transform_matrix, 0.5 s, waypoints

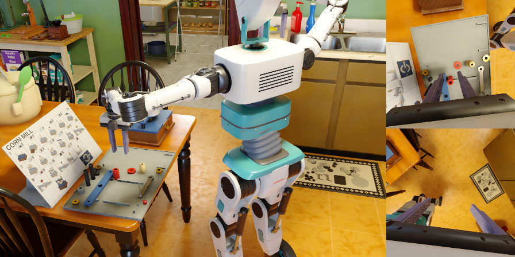R 364 -355 1215, 0 0 -100, 0 -100 0, 128. L 297 521 887, 1 0 -100, -71 -71 -1, 44. Base. Camera -1022 916 1732, 76 -43 -49, -51 -86 -3
right matrix: 1.000 -0.001 0.000 0.364 -0.001 -1.000 0.000 -0.355 0.000 0.000 -1.000 1.215; gripper: 0.128
left matrix: 0.707 -0.707 0.008 0.297 -0.707 -0.707 0.004 0.521 0.003 -0.009 -1.000 0.887; gripper: 0.044
base: 0.000 0.000 0.000

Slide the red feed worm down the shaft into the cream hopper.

left matrix: 0.713 -0.702 0.003 0.268 -0.702 -0.713 0.001 0.565 0.001 -0.003 -1.000 0.857
